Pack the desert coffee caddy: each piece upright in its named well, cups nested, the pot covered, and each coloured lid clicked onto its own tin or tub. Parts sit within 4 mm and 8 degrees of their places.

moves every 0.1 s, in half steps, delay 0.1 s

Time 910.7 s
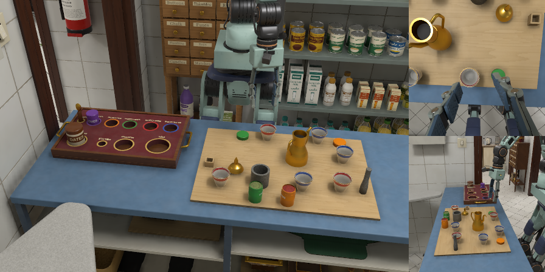C535 R549683561501599486401499485060e540556636

R607512484498476499500
R609516483498476499500
R610518485497476497500
R608522485497474497500
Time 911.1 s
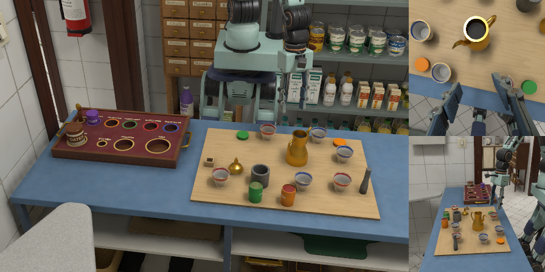C535 R576686557505599484406499465060e546558629

R607526484495474497500
R605532484495476497500
R600540486497476497500
R591552486497478497500
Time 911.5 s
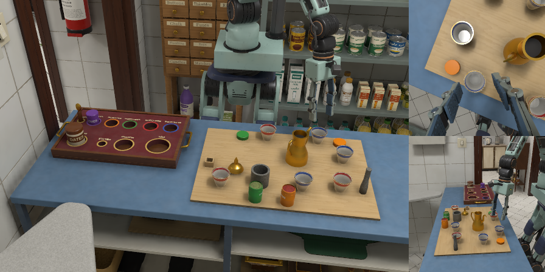C535 R599692554509598483414499448060e555564620

R574566489498484499500
R552572492498490499500
R524562496
R504540499499498498500
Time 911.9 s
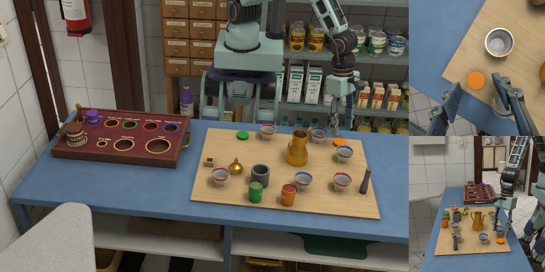C535 R616706552512598484422499438060e566574610

R498516501
hold
hold
hold
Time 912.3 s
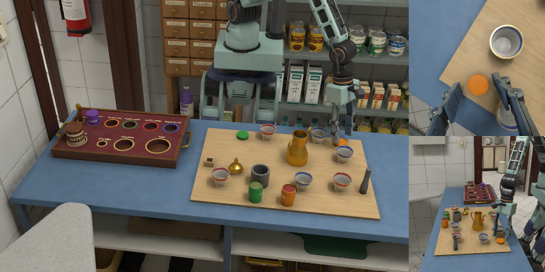C535 R616711552513598484422500437060e567577607

R499516498
R499530498
R500534500
R500526500
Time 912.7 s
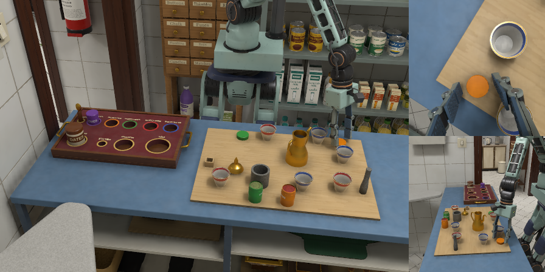C535 R616715552513598484422500437060e569579606

R500514500
R499504498
hold
R500502500500500500471
hold
